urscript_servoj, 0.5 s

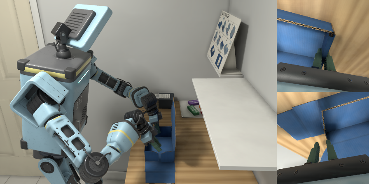R joints 56 30 -62 114 27 -88 66, 483 -105 110, 54 8 -84, -2 100 8, 21. L joints 54 27 -58 100 38 -93 57, 479 141 47, 26 0 -97, -3 100 0, 9. Torso joints 501. Base. Camera 501 -1133 865, -9 91 -41, 100 9 -4
servoj([0.9858, 0.5219, -1.0855, 1.9842, 0.4634, -1.5331, 1.1498]) # right
rq_move(206) # right
servoj([0.9511, 0.4782, -1.0143, 1.7475, 0.6588, -1.6183, 0.9953]) # left
rq_move(235) # left
set_torso([0.501])
set_base([0.000, 0.000, 0.0000])

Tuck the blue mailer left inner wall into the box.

servoj([0.9117, 0.7442, -0.8171, 1.9077, 1.0138, -1.3564, 0.9145]) # right
rq_move(254) # right
servoj([0.8811, 0.6307, -0.9018, 1.7824, 0.7892, -1.4723, 0.8838]) # left
rq_move(255) # left
set_base([0.000, 0.000, 0.0001])
